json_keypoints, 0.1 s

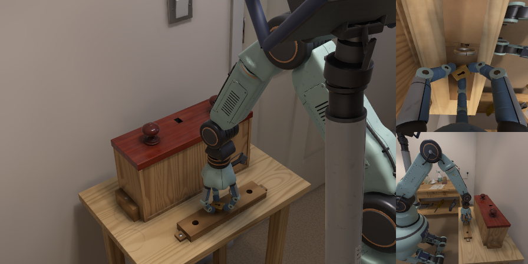R 396 63 766, 0 0 -100, -89 46 0, 28, tips 0 -22 146, 19 11 146, -19 11 146. Base. Camera -321 671 1673, 65 -49 -58, -61 -79 -1
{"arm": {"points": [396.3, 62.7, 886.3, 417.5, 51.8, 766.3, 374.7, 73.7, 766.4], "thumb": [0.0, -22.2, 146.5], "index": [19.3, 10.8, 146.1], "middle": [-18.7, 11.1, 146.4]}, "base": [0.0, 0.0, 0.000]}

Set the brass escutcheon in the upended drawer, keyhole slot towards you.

{"arm": {"points": [392.7, 62.8, 911.7, 409.8, 54.1, 792.1, 382.3, 72.2, 791.4], "thumb": [0.0, -17.4, 144.8], "index": [15.6, 9.1, 144.5], "middle": [-13.8, 7.3, 144.0]}}
